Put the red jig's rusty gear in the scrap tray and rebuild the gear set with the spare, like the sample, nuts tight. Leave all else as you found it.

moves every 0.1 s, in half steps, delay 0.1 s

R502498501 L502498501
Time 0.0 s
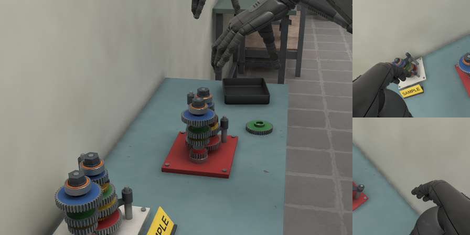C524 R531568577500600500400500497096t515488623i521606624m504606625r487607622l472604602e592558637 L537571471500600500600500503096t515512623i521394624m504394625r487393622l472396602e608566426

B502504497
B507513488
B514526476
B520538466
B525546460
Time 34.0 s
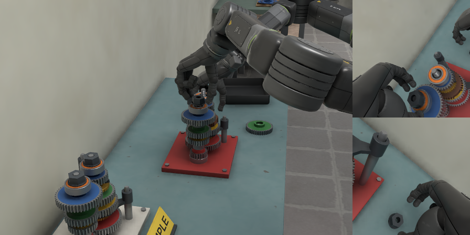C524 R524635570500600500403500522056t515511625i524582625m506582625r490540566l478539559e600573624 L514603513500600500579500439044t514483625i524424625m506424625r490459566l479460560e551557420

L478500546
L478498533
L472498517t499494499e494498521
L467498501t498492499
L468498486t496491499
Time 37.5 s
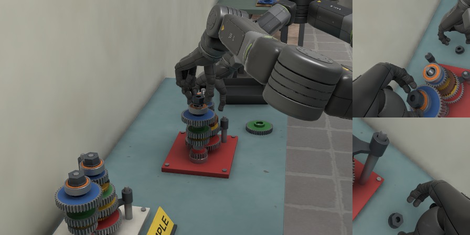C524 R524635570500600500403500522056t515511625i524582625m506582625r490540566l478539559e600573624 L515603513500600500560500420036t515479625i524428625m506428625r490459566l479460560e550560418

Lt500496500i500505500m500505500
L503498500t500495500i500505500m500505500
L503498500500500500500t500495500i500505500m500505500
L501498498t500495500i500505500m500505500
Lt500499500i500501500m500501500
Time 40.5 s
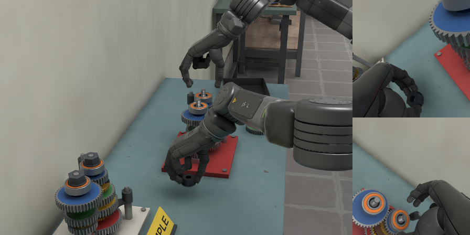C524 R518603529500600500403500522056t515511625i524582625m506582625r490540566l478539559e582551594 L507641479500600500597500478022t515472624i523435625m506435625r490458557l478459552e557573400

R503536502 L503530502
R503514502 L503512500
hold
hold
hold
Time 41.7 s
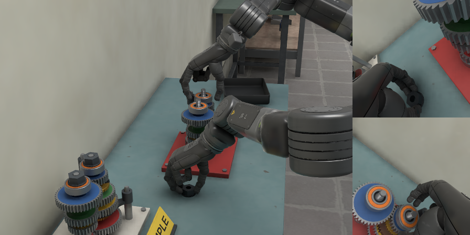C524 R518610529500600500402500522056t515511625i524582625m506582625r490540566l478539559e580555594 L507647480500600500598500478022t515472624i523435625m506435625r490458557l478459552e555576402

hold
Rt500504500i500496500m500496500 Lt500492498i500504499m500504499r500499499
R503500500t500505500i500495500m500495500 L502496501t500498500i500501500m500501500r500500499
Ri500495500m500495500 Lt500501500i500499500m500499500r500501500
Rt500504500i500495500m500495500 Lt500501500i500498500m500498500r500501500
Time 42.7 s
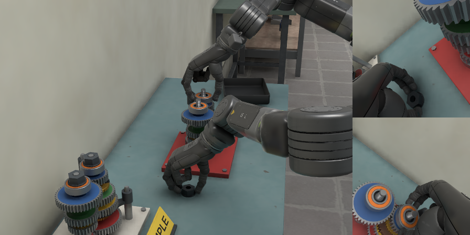C524 R518610529500600500402500522042t515517625i524574625m506574626r490540566l479539559e580555594 L507647480500600500598500478038t514480624i524427625m506427625r490459558l478459553e555576402

Rt505544484i498478494m500480492 Lr500501506l501502504
Rt504542484r500500497 Ll501502503
R503496502t504543483i497476493m499478491r500500497l500500498 Lr500500504l501501503
R503490502t503536488i497480495m499481494l501501498 Lr500500502
R502484501t503530491i498483496m499484495r500500497l501501498 Lr500500502l500500502
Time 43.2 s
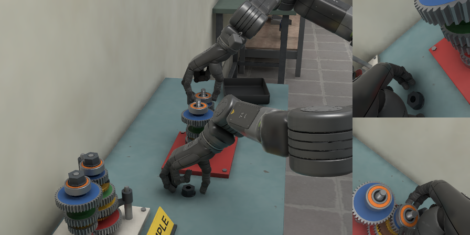C524 R518610529500600500402500522038t515520624i524573625m506573625r490540562l479539556e580555594 L507647480500600500598500478054t514488624i524419625m506419625r490460564l479461558e555576401

R502476501t503533489i498482495m500483494r500500497l500501498 L504496501
R502466501t504537487i498480494m500481493l500500498 L504492501t501500500
R504452501t504541484i497478493m500479491r500501497l500500498 L504472501e504484498
R502448507t505543483i497477493m499478491l500501498 L503450502e506474499
R495458534t504536488i498481495m499482493 L502422507e508462499
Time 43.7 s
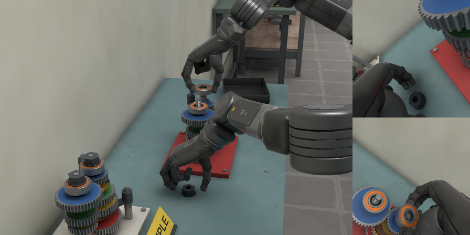C524 R518603529499600500403499522038t515520624i524573625m507573625r491540558l479540552e581553594 L507644480500600500598500478055t515488624i524419625m506418625r490460566l478461559e556575401

R483476567t504535488r499501499e510498517 L503402512e510458500
R476502592t504539486i498479494m500481493l500501499 L505388524e507452508
R475524601500500500500t505543483i497477493m500479492r499501499 L509386534e502446521
R475540604r500502499 L513390550
R474544598 L516398562
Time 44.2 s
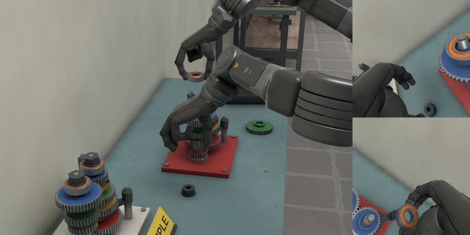C524 R513602548500600500403500522038t515520624i525573625m506572625r490542556l478542551e587554604 L508619485500600500598500478055t515488624i524419625m506418625r490460566l478461559e557564403

R475552594 L517408575
R478564586 L519418584e481448576
R483580572 L522430594e482448584
R487590558 L524448595e484458585
R492598541 L519496572e483484562
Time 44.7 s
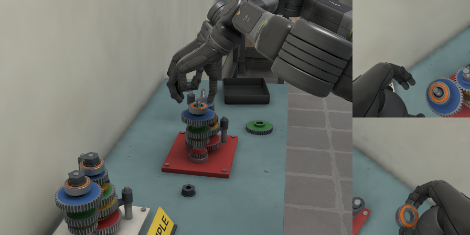C524 R508619569500600500403500522038t515520624i525573625m507572625r490543556l478542551e592565615 L513599505500600500598500478055t515488624i524419625m506418625r490460566l478461559e554551419

R494600525 L510544540e481512536
R497592510 L505566514e482524514
R499578502 L503558502e485524506
R501562498 L502532497e493514500
R502546497
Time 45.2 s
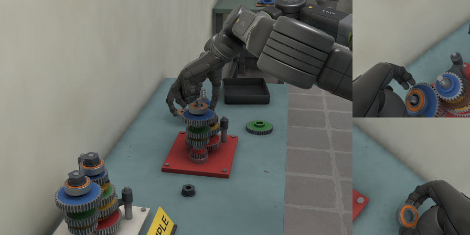C524 R506643574500600500403500522038t515520624i525573625m507572625r490543556l478542551e591576618 L515609513500600500598500478055t515488624i524419625m506418625r490460566l478461559e550552429

R504526498
hold
hold
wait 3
L500498497
hold
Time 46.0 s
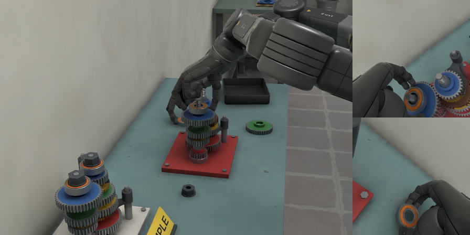C524 R506648574500600500403500522038t515520624i525573625m507572625r490543556l478542551e591580617 L515609513500600500598500478055t515488624i524419625m506418625r490460566l478461559e550552428

hold
hold
Rt504534489i497483495m499484494 L504500498t500497500i500503500m501503500
R501496498t501512498i499494499m500494499 Lt500495500i500505500m501505500
Rt500499500i500501500m500501500 Lt500495500
Rt500499500 Lt500495500i500505500m500505500
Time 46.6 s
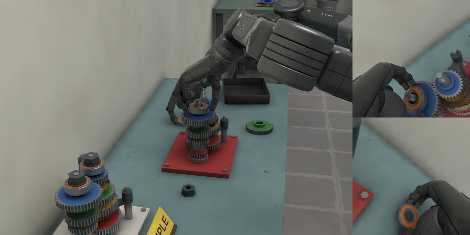C524 R506648574500600500403500522040t516518625i524573625m506573625r490543556l478542551e591580617 L515610512500600500598500478048t515485624i524422625m507422625r490460566l478461559e550553428

Rt500499500i500502500m500502500 Lt500496500i500505500m500505500
Rt500499500i500502500m500502500 Lt500496500m500505500
Rt500495499i500506500m500506500r500499501l500499501 Lt500499500i500499500m500501500
R502496501t500490499i500510500m500511500r500499502 Lt501483497i499506499m499507498r500500499l501499499
Ri499510500r500498506l501498505 Lt503467491i498515497m499514495r500500497l501499498
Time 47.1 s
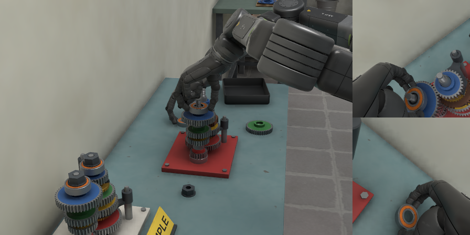C524 R506647574500600500403500522053t515512624i525580625m506580626r490542557l478541551e591580617 L515610512500600500598500478042t515482624i524425625m507426626r490460566l479461559e550553428

R503492500t500495500i499505500r500499504l500499504 Lt504457484i498521494m499520492l501499497
R501476498r500497504l501498506 L503492500t504460484i498521494m499521492r500500497
R501454498t500501501r500498503l500499504 L503486500t504458484i498524494m500523492r500500497l500500498
R502428497r500499503l501499504 L501476498l500500498
R506408492r500500502 L501466498r500500497l500500498
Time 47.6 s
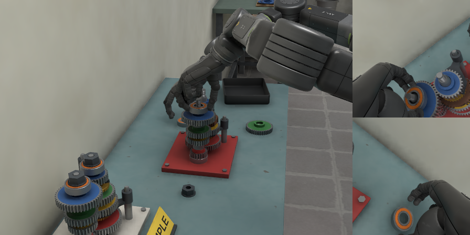C524 R506640574500600500403500522063t515508624i524585625m506585625r490539563l479539558e592576618 L515609512501600500597499478038t516480625i524427625m507427626r490460561l479460555e550552428

R507396480r500500502 L503452500
R511396468r500501502e496448482 L506448495t504457482i497522493r500499497l500499498
R513400452e492444477 L512458471t503464487i497519495m498518493l500499498
R517408440 L517474443t503465488i497518495r500499498l500499498e523494445
R521420426 L527502420t503461485i497520494m499520492r500499498l500499498e529506424
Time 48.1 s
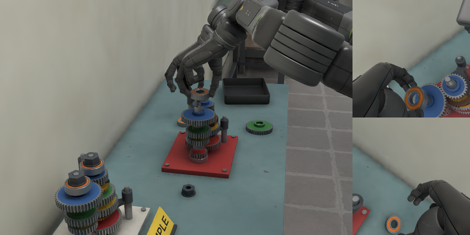C524 R509615565500600500403500522062t515508625i524585625m506586625r490540566l479539560e591563614 L516599507500600500598500478038t516480624i524427625m506427625r490459558l478459552e553549423

R525428416 L533524409t504457483i497522494m500521492e532520414
R528444409 L535546406r499499499l500499499e532538407
R529448404 L534550411r499499499e535542413
R530456403 L531562418r499498499e534548421
R529462404 L528572429e533552429
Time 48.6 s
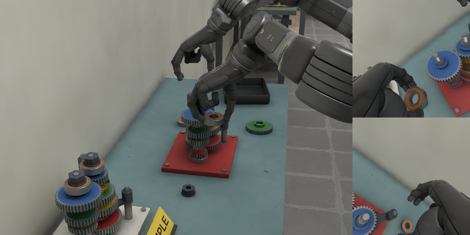C524 R514602545500600500403500522062t515508625i524585625m506586625r490540566l479539560e587555605 L523608487500600500598500478038t516480624i523427625m506427625r490458556l478458551e560555405

R525492419 L523584442e525556444
R518526439 L517590453e519552457
R512556467 L513596470
R506568489 L510596483
R503562502 L506586495
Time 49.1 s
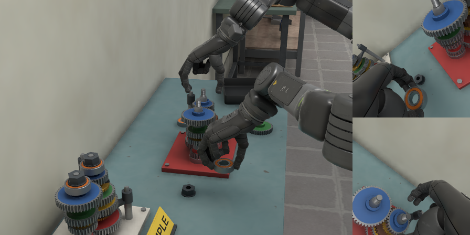C524 R518606529500600500403500522062t515508625i524585625m506586625r490540566l479539560e581552593 L527631474500600500598500478038t516480624i523427625m506427625r489457556l478458551e566568392

R502548504 L503572500
R503528502 L503558500e489522504
L502544501e490518507
L502524501e494508501
hold
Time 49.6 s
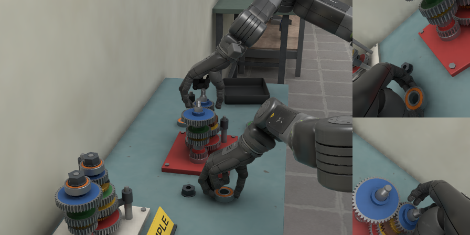C524 R518615529500600500403500522062t515508625i524585625m506586625r490540566l479539560e579557594 L527647474500600500598500478038t516480624i523427625m506427625r489457556l478458551e563576392

hold
Lt503458483
hold
Rt500504500i500495500m500495500 Lt501477494i499512497m500511496
R503500502 Lt501500500i500500501m500501500
Ri500495500m500495500 Lt500501500i500499500m500499500
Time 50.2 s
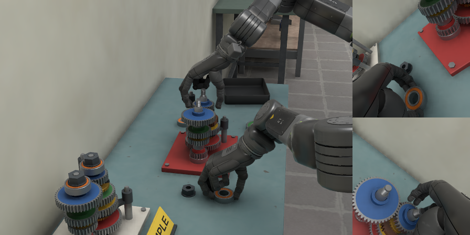C524 R518615529500600500403500522061t515509625i524584625m506585625r490540566l479539560e579557594 L527647474500600500597500478038t515480624i523427625m506427625r489457556l478458551e563577393

Rt500503500i500495500m500495500 Lt500501500i500498500m500499500
R502498501t500504500i500495500m500495500 Lt500501500i500498500m500498500
Ri500495500m500495500 Lt500501500i500497500m500497500
Rt500499500i500501500m500495500 L503496502t500508500i500492500m500491500r500502504l500501503
Rt500509499i500496500m500496499r500500499l500500499 Lt500512499i500486499m500485499
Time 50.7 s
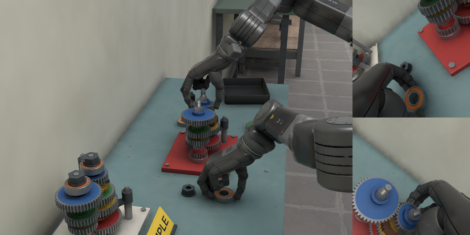C524 R518615529500600500403500522049t515513625i524577626m506577626r490540566l479539560e579557594 L527647474500600500598500478045t516484625i524423626m506424626r489457556l478458551e563577393

Rt501521496i499490498m500491497r500500497l500500498 L502496501t500515499i500483499m500481499r500502507l501502506
Rt502530493i499485497m499487495l501500497 Lt500515500i500483500m500483500r500500504l501501503
Rr500500497 Lt500512500i500490500r500500504l501502504
Rt502530493i498484497m499484496r500500497l501501497 Li500495500l501501503
R502486501r500500497 Lm500499500r500500502
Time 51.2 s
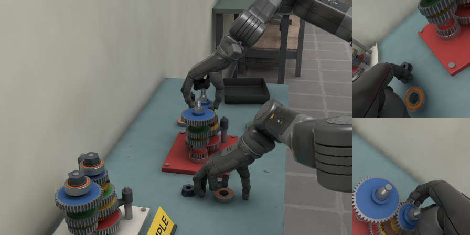C524 R518615529500600500403500522046t515516624i524576625m506576625r490540563l479539557e579557594 L527647474500600500598500478087t515503624i524401626m507401625r490459563l478460557e563577393

R502466501r500500497l500500498 Lr500500502
R503444502i499484497r500500497l500500498 L504484501l500500501
R503428502 L504462501r500501501
R507426510r500501498l500501498 L502434504i500501500
R514432528 L500410507r500501501e515460496
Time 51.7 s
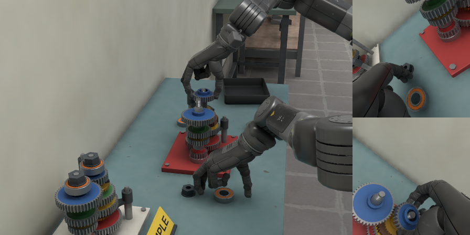C524 R518607529500600500403500522045t515515625i524576625m505575626r491540559l479540554e581553594 L527644474500600500598500478090t515506624i524400625m507400626r490459565l479461559e563576392

R525460554 L496396515e508450506
R536494579r499501499l500501499 L494388528e500442517
R542524594 L489394544500502500500
R543532599 L483398560
R544534598r500501499l500501499 L476408572
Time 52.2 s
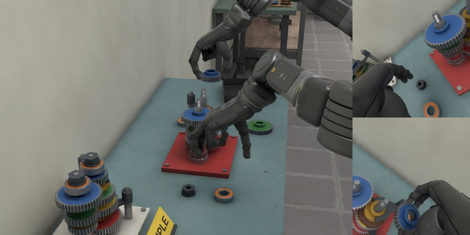C524 R526601546500600500403500522045t515515625i524576625m506575626r490541557l479541552e593553611 L525617480500600500597500477090t515506624i524401625m507400626r490460566l478461560e563561398

R544536595 L473420582
R543544589 L472434591e465448591
R539554584 L470442597e467452598
R533568572 L470464594
R529582559 L473494582
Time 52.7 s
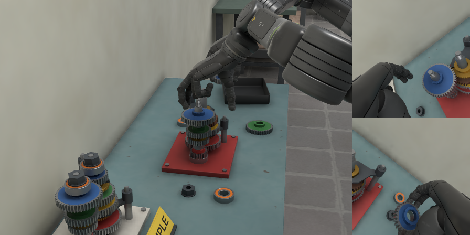C524 R535612566500600500403500522045t515515625i524576625m506575626r490542556l478542551e607562625 L519601500500600500597500477090t515506624i524401625m507400626r490460566l478461560e556551415

R523594542e530546530 L481530558
R515598526e518544519 L491556526
R508592513e503540510 L499568504e484524511
R505580504 L501564496
R503564500 L502542497
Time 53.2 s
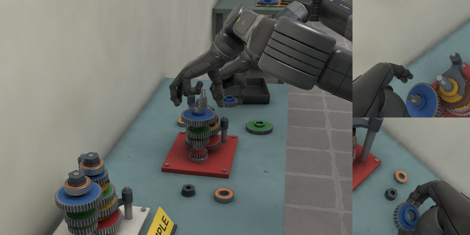C524 R540636577500600500403500522045t515515625i524576625m506575626r490542556l478542551e614574632 L515609513501600500597499477090t515506624i524401625m507400626r490460566l478461560e550553428

R504556498
R501536498
L501498498
R501500498
hold
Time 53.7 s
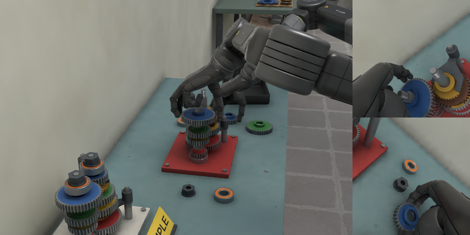C524 R540648577500600500403500522045t515515625i524575625m506575625r490542556l478542551e613580632 L515615513500600500597500477090t515506624i524401625m507400626r490460566l478461560e549555428

hold
Rt501516498i499492499m500493498 L500498497t500493500i500505500m500504500
Rt501500500i500499500m500499500 L499500494
Rt500499500i500501500m500501500 Li500505500m500505500
Rt500499500i500502500m500502500 Lt499494500i500505500m500505500
Rt500499500i500503500m500503500 Lt499499500i500505500m500505500
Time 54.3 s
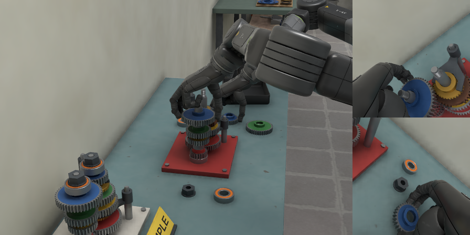C524 R540648577500600500403500522050t515512625i524577626m506576625r490542556l478542551e612580632 L515615512500600500597500477078t516499624i524407625m507406625r490460566l478461560e549555428

Rt500499500i500503500m500503500 Li500499500m500505500
R501496498t500494500i500508500m500510500r500500503l501498502 Lt500496501i500501500m500500499
R501494498m501511500r500499504l500499503 Lt501481501i499507501m500505500r500500498l500500499
R501482498t500496500r500497505l501498506 Lt502466498i499516501m500513499r500500497l501500497
R501472498t500500499m501501500r500499506l500499504 Lt502458494i499520500m499519498
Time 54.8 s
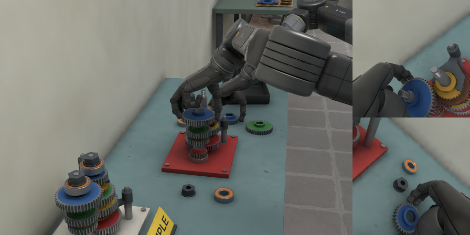C524 R540647577500600500403500522064t515507625i524585626m506586625r490541559l478541553e612580632 L515615512500600500597500477075t515498625i524408626m506408625r490460565l478461559e549555428

R501476498t500501500m500498500 Li499520499r500500497l501499497
Rt500501500r500501503l500500502 Li498521499r500500497l501499497
Rr500500502 Lm500519497
Rt500501500r500500502l500500502 Lr500500497l500500498
Lr500499497l500500498
hold
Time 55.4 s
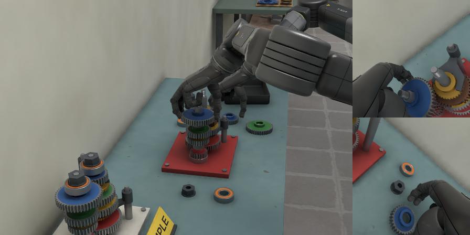C524 R540644577500600500403500522063t515508625i524585626m506586625r490540565l478540558e613578632 L515615512500600500597500477073t515496625i524408626m506408625r490460561l479460554e549555428

Lr500499497l500499498
R501498496l501499501
R500498493
Lr500499499l500499499
hold
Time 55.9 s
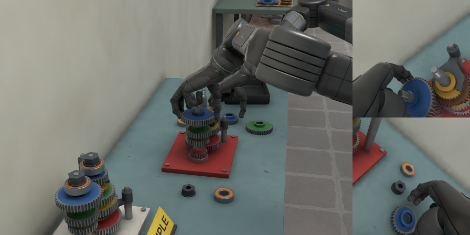C524 R540644576500600500403500522062t515508625i524585626m506586625r490540566l479539560e612578632 L515615512500600500597500477073t515496625i524408626m506408625r490459557l478459552e549555428

hold
R502472501t500505500i500495500m500495500 L501476498m500519498r500498499
R500446500t500510500i500490500m500489500 L501454498
R496414495t500511500i500488500m500488500e507460498 L500430500500500503500
R491398486t500511500i500489500m500489500e494448488 L498422496
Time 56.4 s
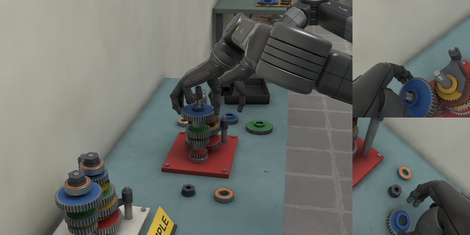C524 R540637577500600500403500522049t515514625i524579626m506579626r490540566l479539560e614576632 L515611513500600500597500477073t515496625i524409626m506408625r490457556l478458551e549554428

R480388473t500503500i500494500m500495500e481442476 L486420485
R470392460t500503500i500496500m500496500 L471434466
R459408447t500499500m500499500 L451476446
R448416436t500507499i499496499m500496499r500500499l500501499 L433510433
R439428427t500502500i500500499m500499500r500499500l500501500 L428538426e501538456
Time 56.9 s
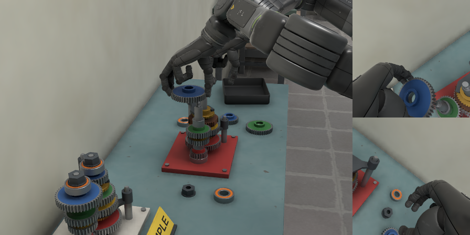C524 R532612568500600500403500522034t515521625i524570626m506570625r490540566l479539560e608563626 L507598505500600500597500477073t515496625i524408625m506408626r490457556l478458551e552550423

R436438422t500502500i500501500 L431546429e501536461
R435448419m500501500 L439556435e499538467
R437456421m500501500 L447568443499498502500e496544472
R444486431r500501500 L455582454e494546478
R458520446 L465592464e491544486
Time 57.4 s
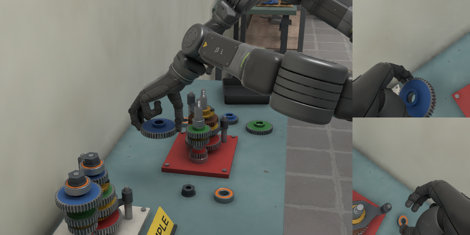C524 R515599549500600500403500522031t515524625i524570625m506570625r490540566l479540560e591554608 L490614489500600500597500478073t515496625i524408625m506408626r490457556l478458551e552561414

R476556472500500500500 L475598476e489548494
R492568491 L485598486e488546499
R503568502l500499500 L496588495e490542500
R505552504 L501572498e490536503
R503530502 L503556500e492530504
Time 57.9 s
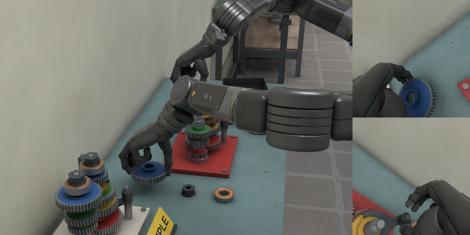C524 R511613544501600500403501522032t515524625i524570625m506570625r490540566l479539560e583559602 L485639484500600499598500478073t515496625i524408625m506408626r490457556l478458551e550572412

L502544501e494524505
L502522501e495512506
R504498501 L503506502e498504503
Le499500502
hold
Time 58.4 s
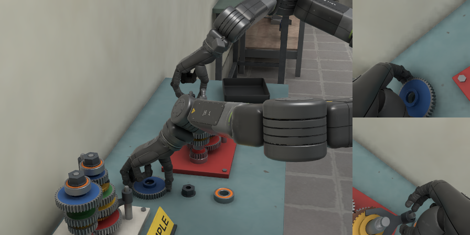C524 R511616543500600500403500522032t515524624i524570625m506570625r490540566l479539560e582561602 L485647484499600500598500478073t515496625i524408625m506408626r490457556l478458551e548577413

hold
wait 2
R504496505 L503492502
hold
hold
L503494502
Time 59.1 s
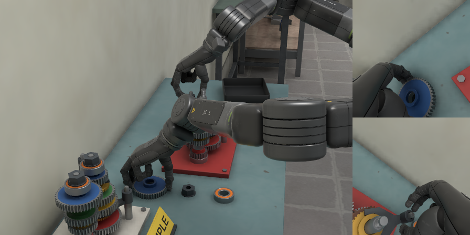C524 R511616544500600500403500522032t515524624i524570625m506570625r490540566l479539560e583561602 L485647484500600500598500478073t515496625i524408625m506408626r490457556l478458551e548577413

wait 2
R504500501t500505500i500495500m500495500 Lt501480499i499510500m500510499
Lt499500500i500500501m500501500
Rt500505500i500495500m500495500 Lt500501500i500499500m500499500
R502498501t500505500i500494500m500495500 Lt500501500i500498500m500498500
Rt499504500i500495500m500495500 Lt500501500i500498500m500498500
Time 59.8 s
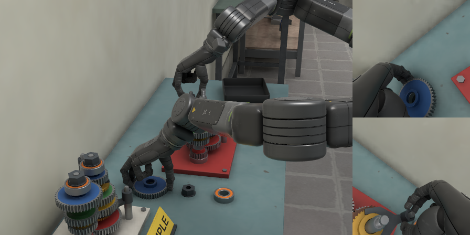C524 R511616544500600500403500522021t516528625i524565625m506565625r490540566l479539560e583561602 L485647485499600500598501478077t515499625i524407626m506407626r490457556l478458551e548577413

Rt499504500i500494500m500495500 Lt500501500i500497500m500497500
Rt499500500i500499500m500495500 Lt500507500i500494500m500494500r500502504l500500502
Rt501508498i499496499m500497499r500500499l500500499 L503496500t500506500i500496500m500495500l500501503
Rt502516495i499493497m500495497r500500497l501500498 L503484500m500497500r500502507l501503504
Rt502519494i498492497m500494496l501500497 L503472500r500500504l501502505
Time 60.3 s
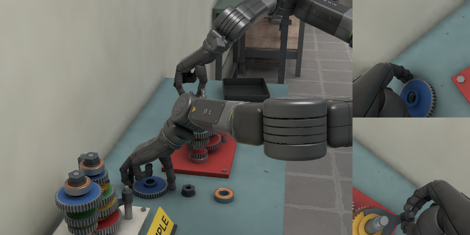C524 R511616544500600500403500522015t515530625i524561626m506560626r490540566l479539559e583561602 L485647485500600500598500478090t515505625i524401626m506401626r490459559l478459553e548577413

Rr500500497 L502476501r500500504l500500503
Rt502518494i498490497m499492496r500500497l501500497 Ll500500503
Rm499491497 Lr500500502
Rt502519494r500500497l501501498 Lr500500502l501501502
Rr500500497l500500498
Rt502520493m500491496l500500498 Lt500495500i500504500m500505500r500501501
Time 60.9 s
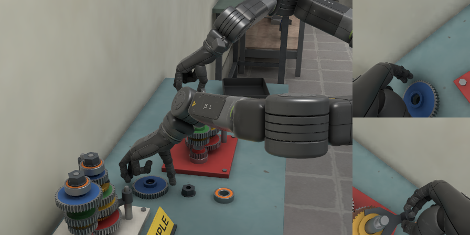C524 R511616544500600500403500522013t515532624i524561626m506560625r491540561l480539555e583561602 L485643485499600500598500478090t515506624i524401626m506401626r490459565l479461558e549575413

Ri498489496r499501497l500500498 Lt500489500i500510500m500510500l500500501
R502486501l500501498 L503484500t500489500i500510500m500511500
R503464500 L504460501t500490500i500510500m500511500e504476501
R503442500 L506428505t500490500i500510500m500512500
R504426501r500501499l500501499 L510402513t500489500i500510500m500511500
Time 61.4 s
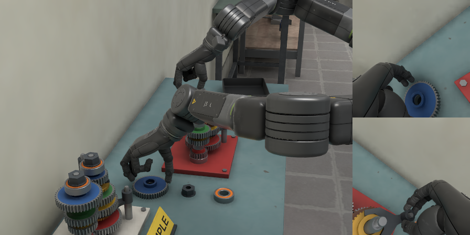C524 R511613544501600500403500522013t515532624i524561625m506560625r490541557l479540552e583560602 L485640484500600500598500478068t515494625i524412626m506412626r490460566l479461560e549574412

R504422508 L519394524i500503500m500505500
R502420517 L529392539t500498500i500504500m500503500e506450519
R502442544r500501499l500501500e526480519 L539402554t500502500i500501500e501448528
R505482581e535500546 L550414567t500497499i500505499m500504499l500500499e499452539
R507514608 L557428577t500499500i500502500m500501500l500499500e495458546
